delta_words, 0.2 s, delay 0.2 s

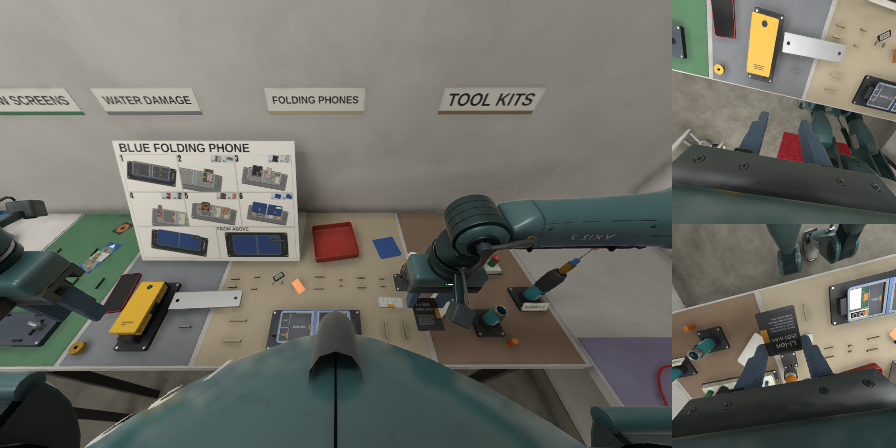R 172 412 193, -1 100 -1, -100 -1 0, 47. L -385 330 137, 1 100 0, 100 -1 1, 43. Base. Head 0 46. Camera 1360, 0 72 69, 100 0 0

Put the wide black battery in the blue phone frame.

R right 0 close 10 L right 0 B505562500 E501500
